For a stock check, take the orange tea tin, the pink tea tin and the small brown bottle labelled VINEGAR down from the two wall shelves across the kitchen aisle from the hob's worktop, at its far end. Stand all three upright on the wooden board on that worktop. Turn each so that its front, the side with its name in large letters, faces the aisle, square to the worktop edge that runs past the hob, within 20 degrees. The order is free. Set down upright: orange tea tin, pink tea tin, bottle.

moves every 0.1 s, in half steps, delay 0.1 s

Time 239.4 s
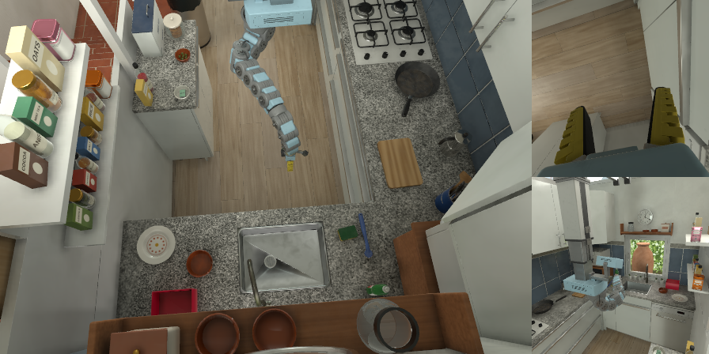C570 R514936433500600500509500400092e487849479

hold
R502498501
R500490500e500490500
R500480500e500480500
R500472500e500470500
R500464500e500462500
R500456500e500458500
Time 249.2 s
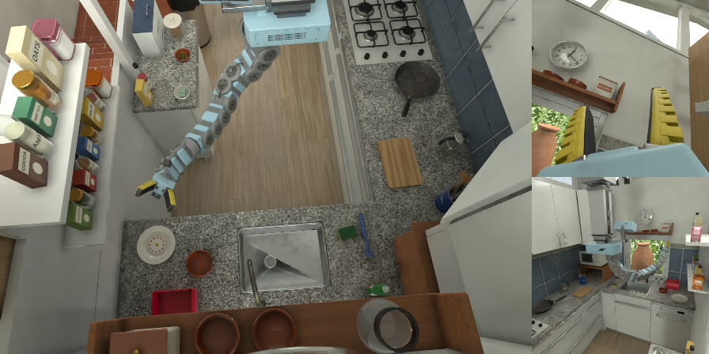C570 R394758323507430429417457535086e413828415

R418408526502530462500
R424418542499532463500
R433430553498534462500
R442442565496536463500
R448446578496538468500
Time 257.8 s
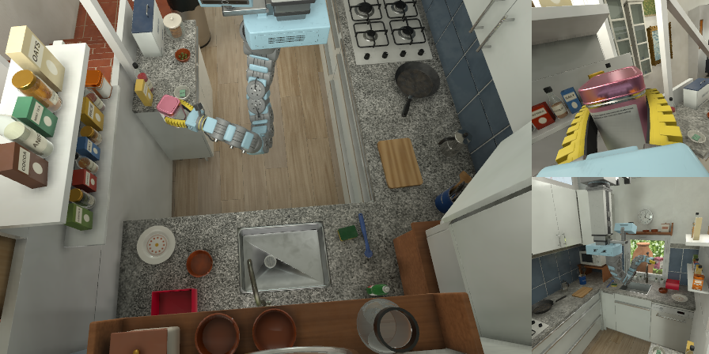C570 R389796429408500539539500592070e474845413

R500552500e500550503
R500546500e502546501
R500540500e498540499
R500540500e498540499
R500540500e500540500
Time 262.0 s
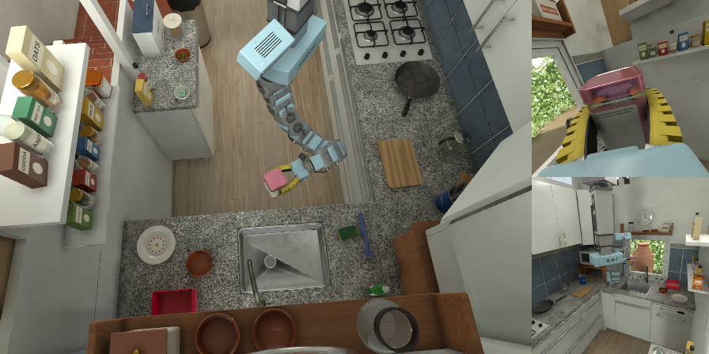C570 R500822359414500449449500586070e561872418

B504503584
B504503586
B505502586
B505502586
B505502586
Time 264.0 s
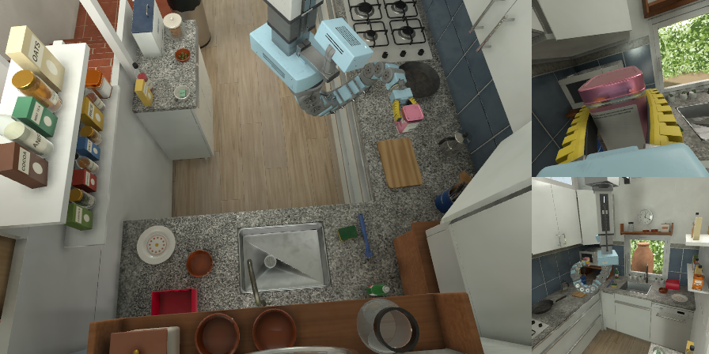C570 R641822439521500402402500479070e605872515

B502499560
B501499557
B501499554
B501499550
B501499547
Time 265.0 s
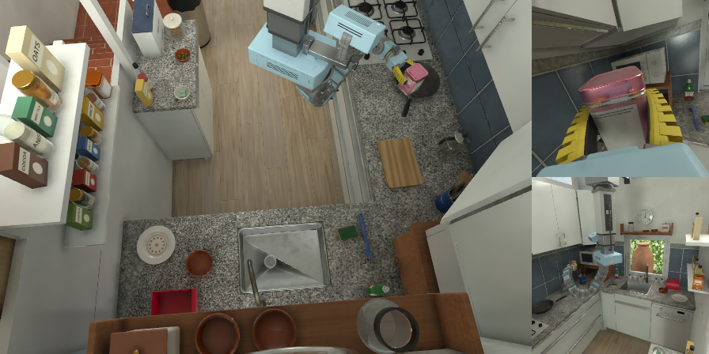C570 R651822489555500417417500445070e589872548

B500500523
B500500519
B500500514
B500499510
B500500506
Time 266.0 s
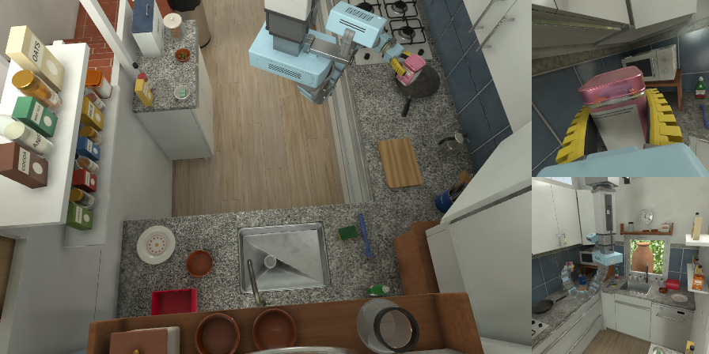C570 R651822500562500421421500438070e583872555

R511542464500508500500
R515556452500512500500
R518574437500516500500
R523584426500518500500
R523592418502518501500
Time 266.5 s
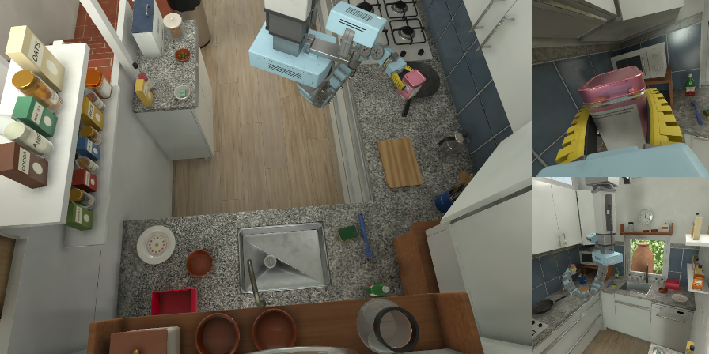C570 R655837487552499415415501448070e588883545

R523596416502518501500e524564424
R521596415502518501500e522560423
R521596415502518501500e520554426
R520594416502518501500e518548429
R520594416502516501500e518542432
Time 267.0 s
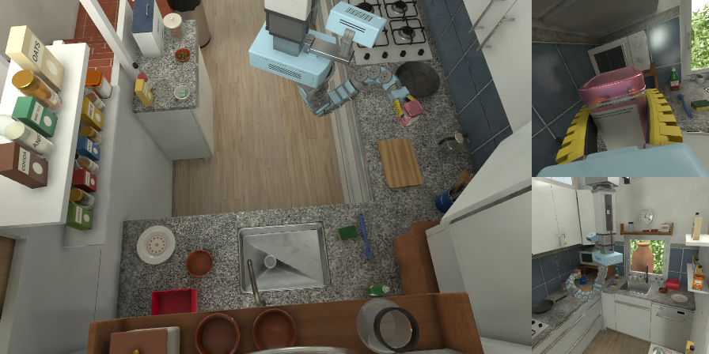C570 R661864464536499407407500464070e594901524

R520594416504516501500e518536437
R520596416502516501500
R520594416502516501500
R521598417503514500500
R523596416503512500500
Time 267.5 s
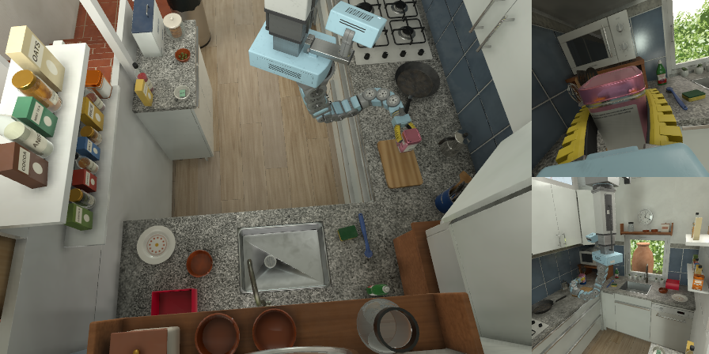C570 R666890440520499402402500480070e599912505

R521594417502512501500
R527594424504510501500
R533590433504506501500
R536580449503504500500
R533568464
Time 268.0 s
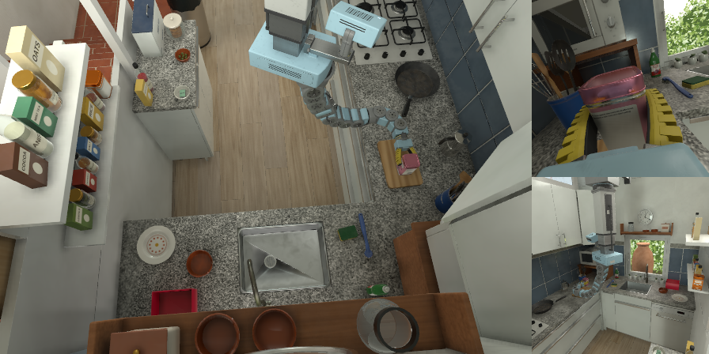C570 R673916419510499400400500490070e608916491

R528546481
R520528489
R512514496
hold
hold
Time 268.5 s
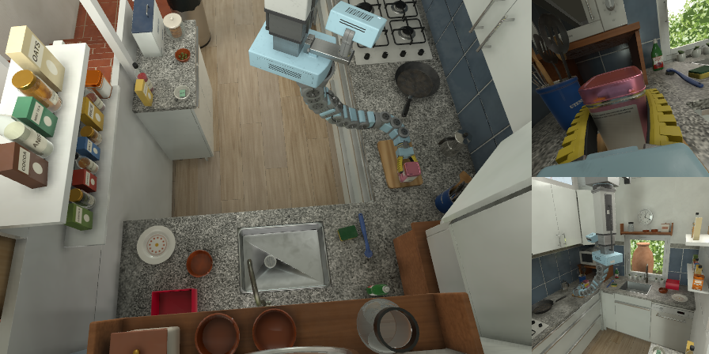C570 R678927414510500400400500490070e616915487

hold
R502498501500500500500
hold
R502498501
R503498502
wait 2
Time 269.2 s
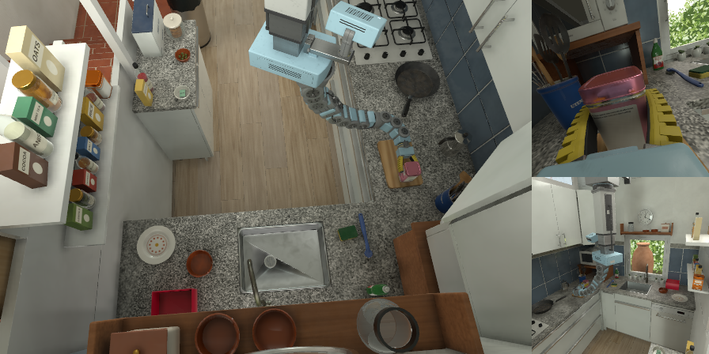C570 R678926414510500400400500490070e616915487

hold
R501508498
R500520497
R500524497
R500524497
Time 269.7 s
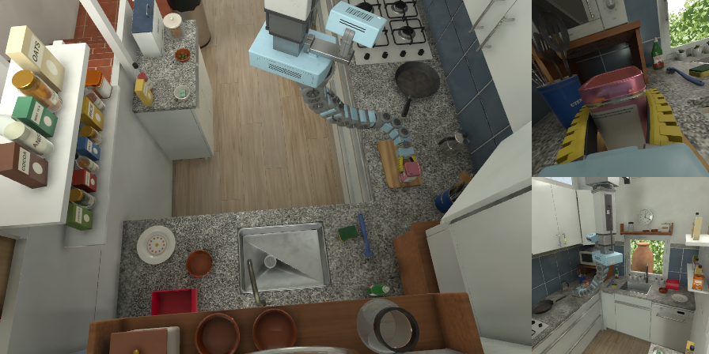C570 R678928414510500400400500490070e617915487

R501520498
R500516500
R500510500
hold
hold
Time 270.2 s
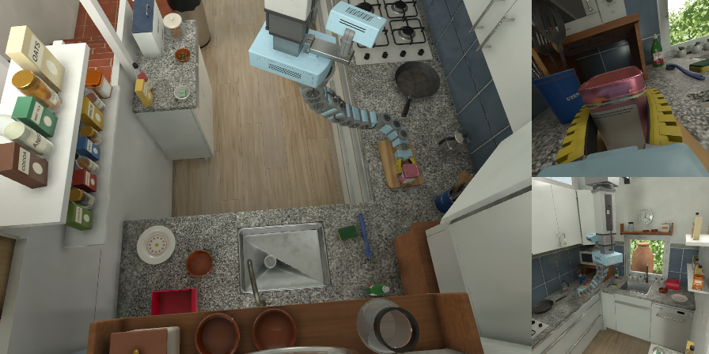C570 R678934414510500400400500490070e619914487

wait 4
R498500499
hold
hold
hold
R500502500
R500504500
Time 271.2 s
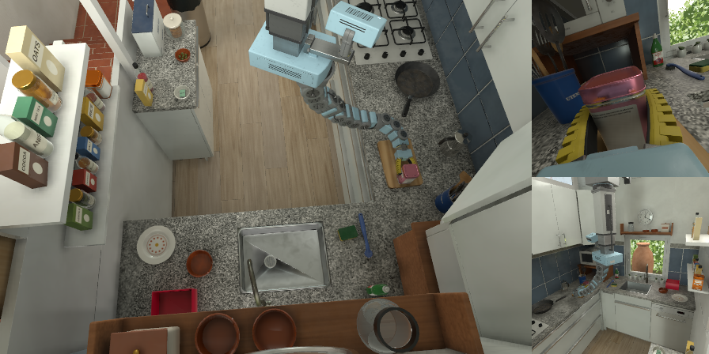C570 R678934414510500400400500490070e618915487

hold
R500504500
hold
hold
R500506500500500500516
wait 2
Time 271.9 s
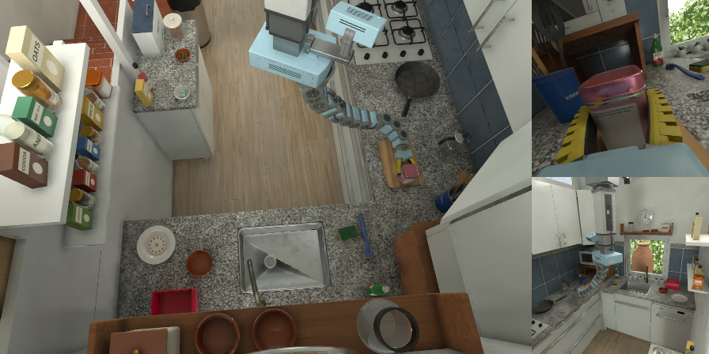C570 R678934414510500400400499490082e619914487

hold
hold
hold
R498498516
R496498534
R495496553
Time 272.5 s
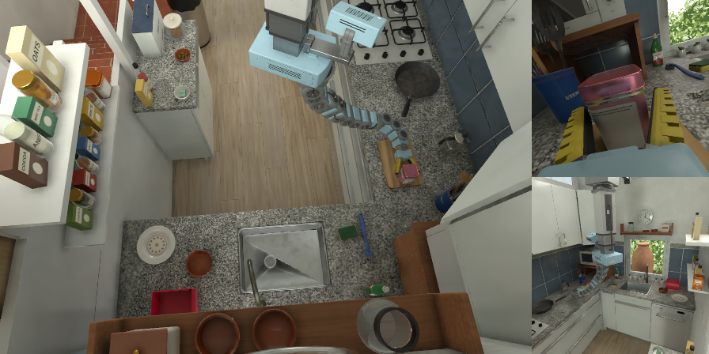C570 R678934415510500400400500490090e619915488

R494486561
R487462567
R475438563
R461428546
R449426520e445502533
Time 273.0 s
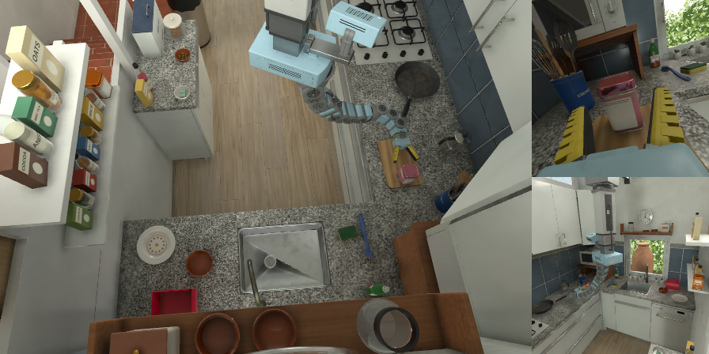C570 R675926431510501401401500490090e612916499

R439426503e444494534
R426424494498502499500e435488540
R410424488e428478547
R397428479e424468552
R397430476e427466544
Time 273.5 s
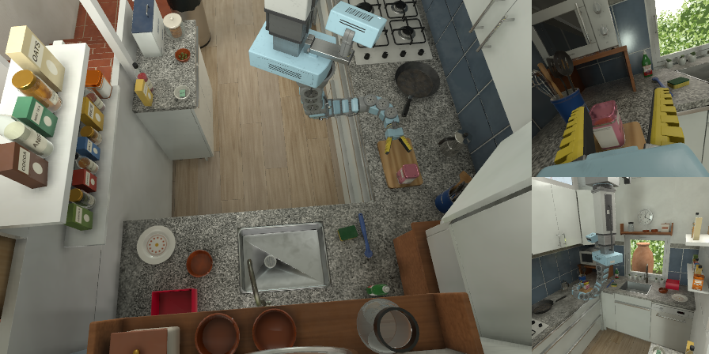C570 R656906433510502401401500490090e594913510

R406440478
R421452481496502499500
R440464485
R454472489
R475482494
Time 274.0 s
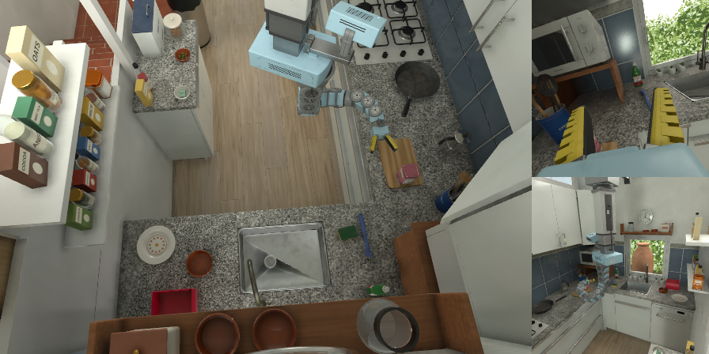C570 R632892427510502400400500490090e578905519

R491492499
hold
R500500500
hold
B499501497
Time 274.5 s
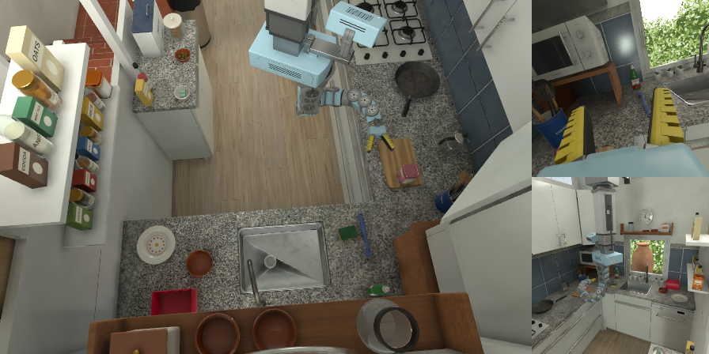C570 R629889427509501400400500491090e575904519

B498504490
B497507481
B494510472
B492513463
B490517455
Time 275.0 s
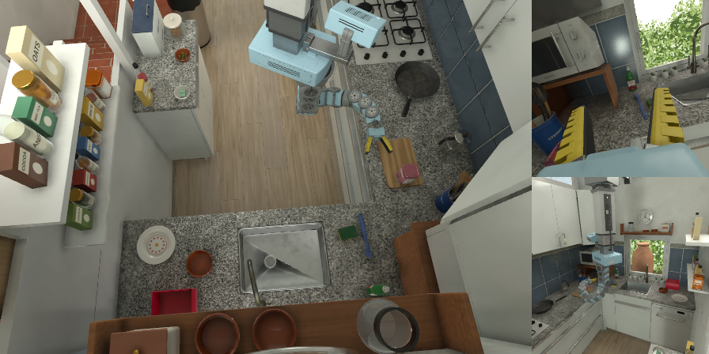C570 R625889423504500400400500496090e576905519

B487520447
B485521441
B482523435
B479524430
B476526425
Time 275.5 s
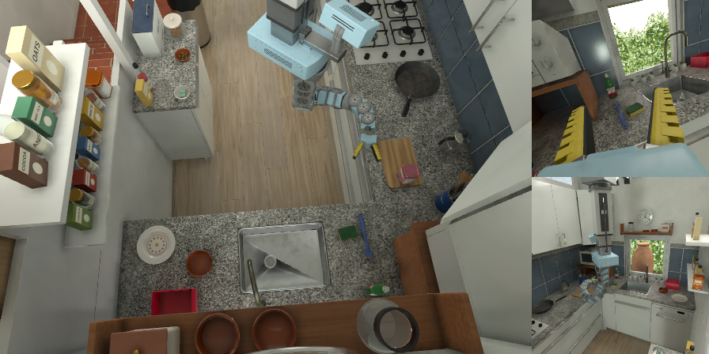C570 R607889414483500401401500517090e579905517

B474526422
B471524421
B469522420
B468521419
B468519420
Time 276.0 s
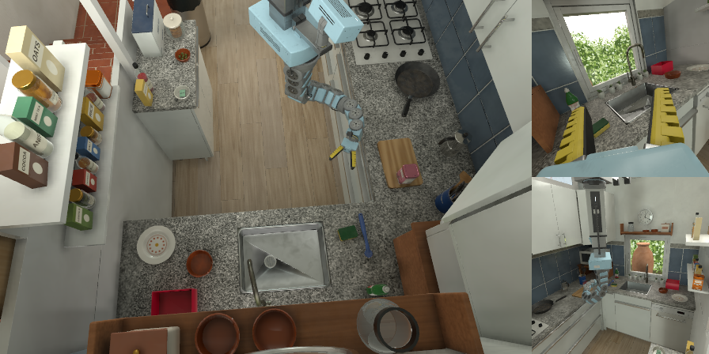C570 R574889409455500411411500545090e578905516

B467516422
B468513426
B470511430
B472508435
B474505441
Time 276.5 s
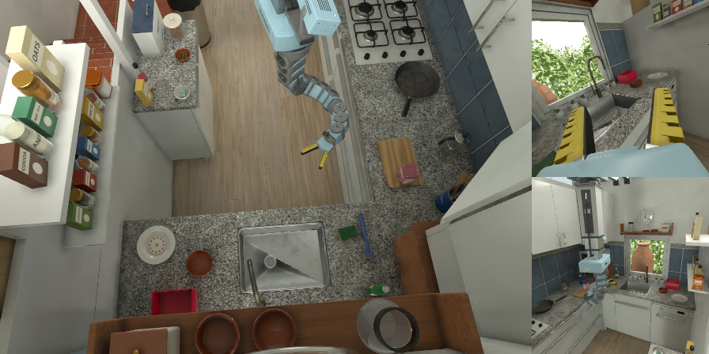C570 R536889414431500427427500569090e570905515

B478504448
B481503455
B485501463
B488501472
B492501481
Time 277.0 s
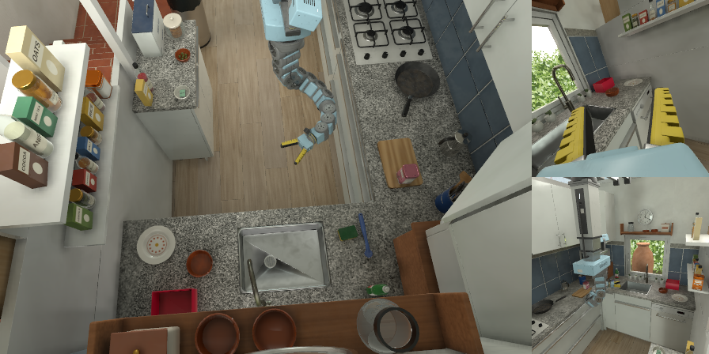C570 R509889422419500442442500581090e562905515

B496500490
hold
hold
hold
hold
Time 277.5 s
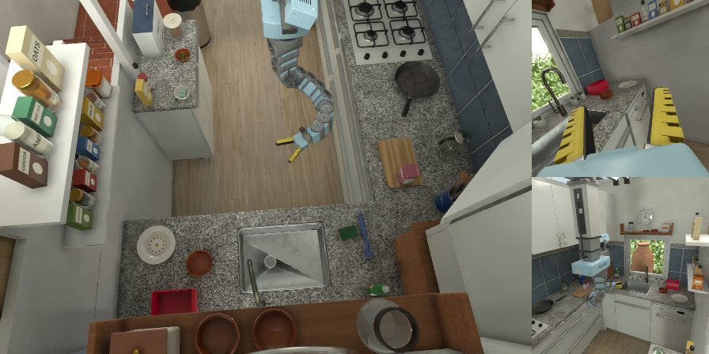C570 R504889424417500445445500583090e561904515

R488492496500506500468
R471482492498512499500
R454468485498518499500
R439458482500522497500
R421446476498530496500
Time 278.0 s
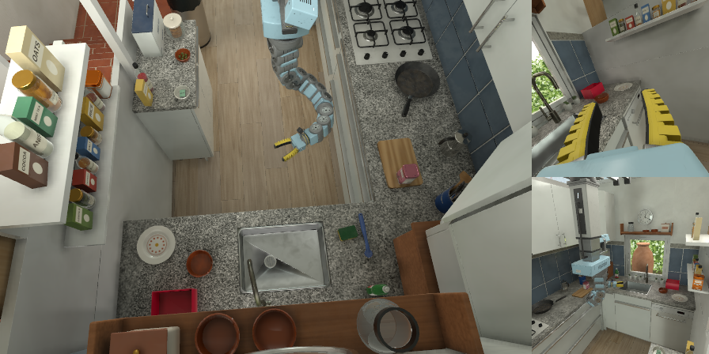C570 R498886423412501452452501588059e561903508

R407438476498534496500
R400430476498536496500
R397430479499534494500
R395426482499530494500
R392426487500530493500
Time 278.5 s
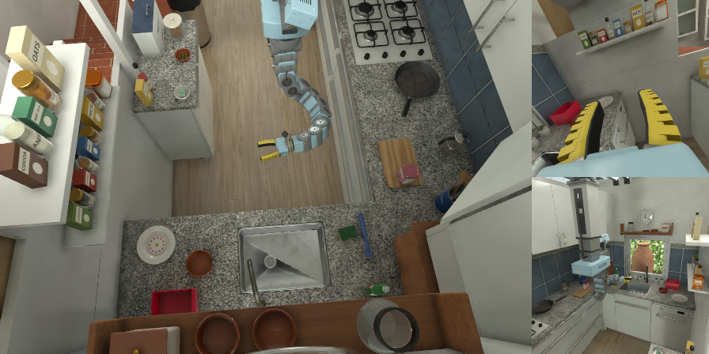C570 R473869417402504481481504598058e555892477

R395428490500526493500
R395426490500522493500
R394430499500520493500
R394428501502518494500
R394428504502516494500
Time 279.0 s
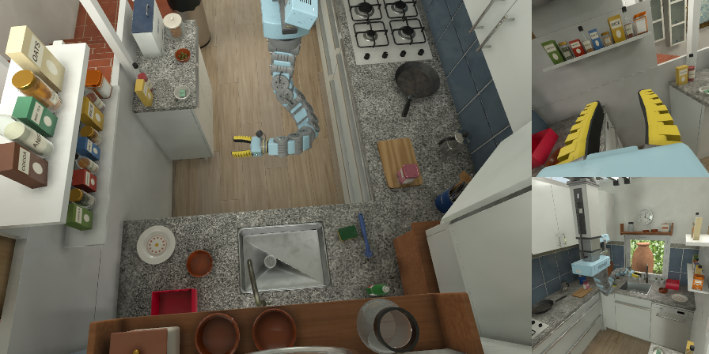C570 R444848414401511507507504600058e535875448

R392428507500512493500
R392428515500510493500
R395430517502508494500
R394432518503506495500
R392432525502504497500
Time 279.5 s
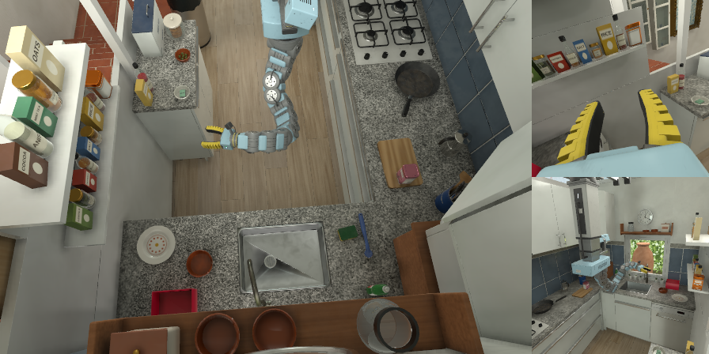C570 R414829417404518520520501598058e506857434

R391434526501500496500
R392436529
R390440531
R391442533500496500500
R390444538500494500500
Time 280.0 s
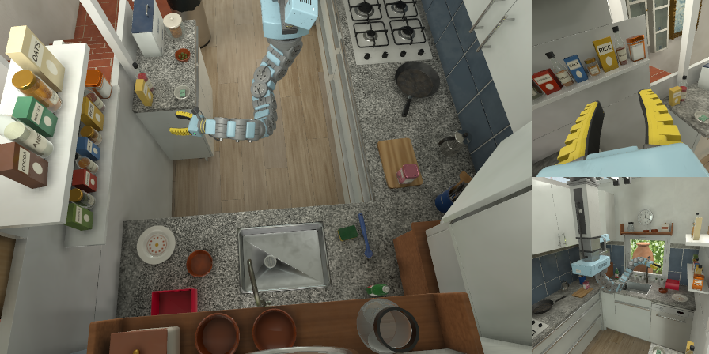C570 R384811425405520522523499597058e475841433

R391448543500490503500
R393450547500486507500
R391454551499484512500
R393458555500482514500
R394462560500478517500
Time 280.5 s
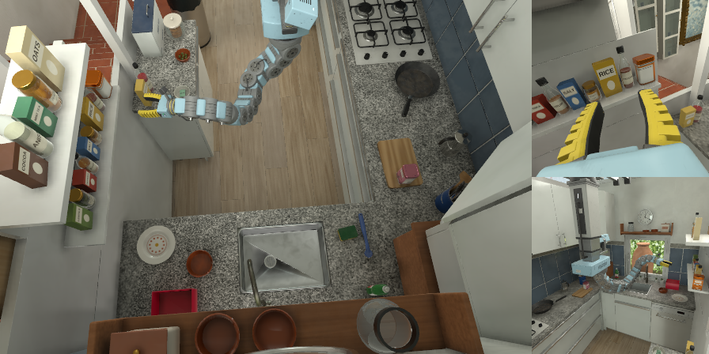C570 R354796438403517515515499599058e447831445

R395468556499478519500
R395474548499480519500
R407484532500484514500
R420492517500488510500
R441498505498492506500
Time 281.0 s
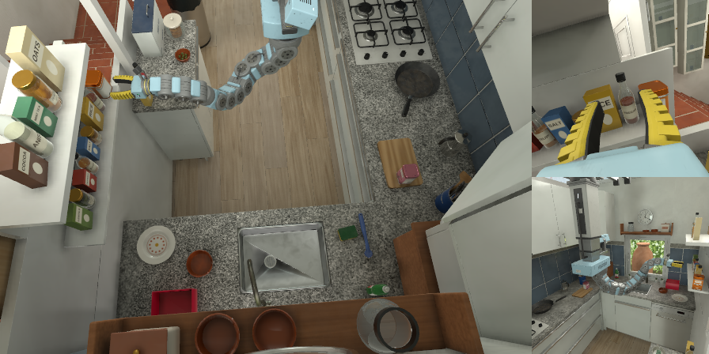C570 R326788452400503500500499600058e423831466

R460500501498494503500
R481506496
hold
hold
hold
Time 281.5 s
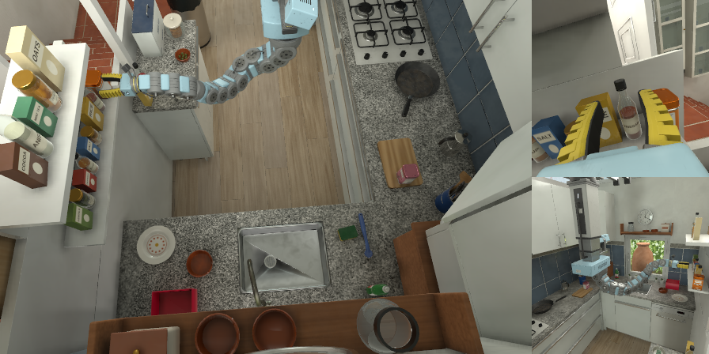C570 R316787453400500496496500600058e414830473

hold
hold
hold
R500500497
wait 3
R486500500
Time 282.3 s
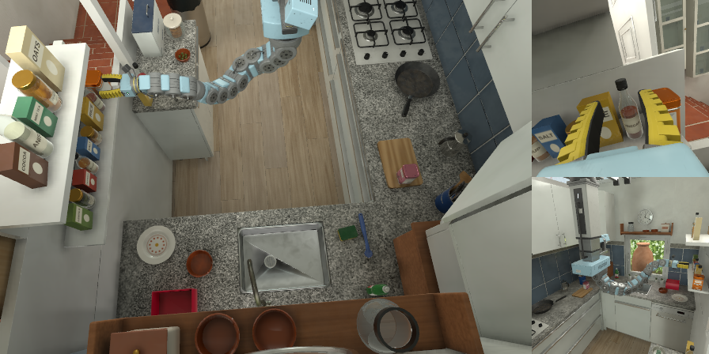C570 R316787453400500496496500600058e414830473

R468500500
R448498500
R435498498
R430496499
R433502497
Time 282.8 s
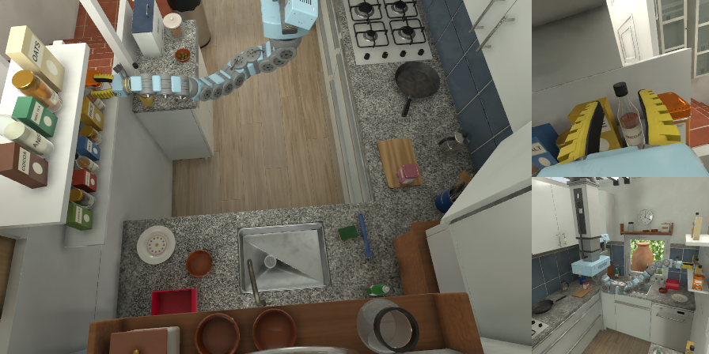C570 R305787453400500497497500600058e406826477

R448498498
R461500497
R471500497
R476498500
R487500498
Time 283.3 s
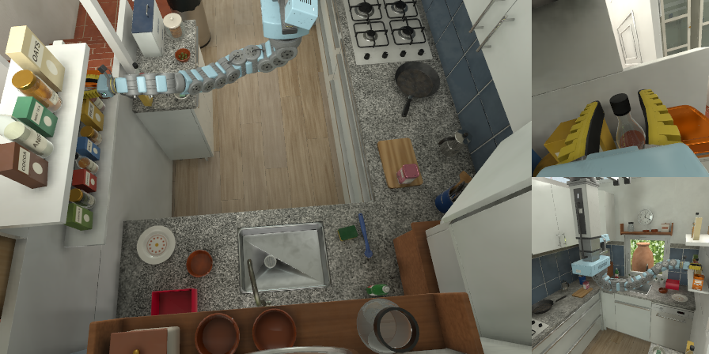C570 R292787453400500497497500600058e398817480

hold
hold
R499500502500500500460
R499500502500500500460
R500500500500500500460
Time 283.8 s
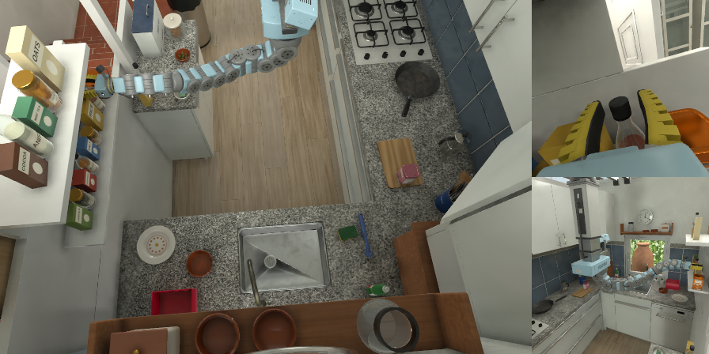C570 R290787452400500496496500600050e397816481

R500500500500500500460
R500500500500500500477
hold
hold
hold
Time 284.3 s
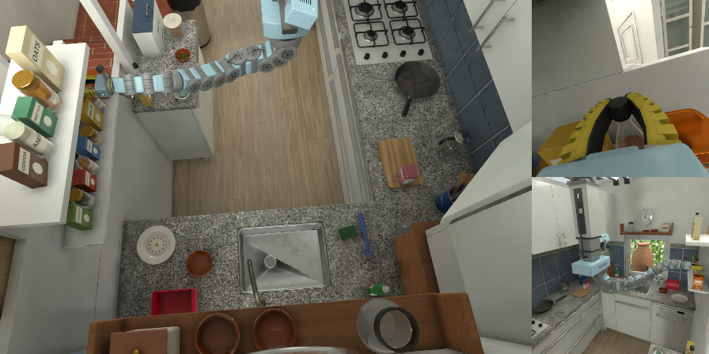C570 R290787452400500496496500600020e397816481

hold
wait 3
R503486502
R509472501
R529462501
R552464502
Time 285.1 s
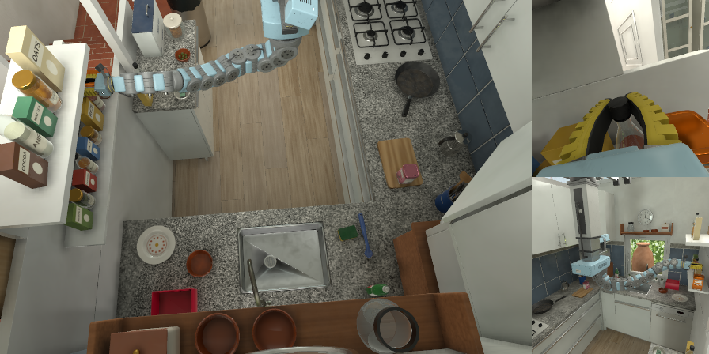C570 R291785453400501496496500600020e397814481

R575476501
R589486502
R591496503e563542473
R583496504e564534472
R565498504e553524474
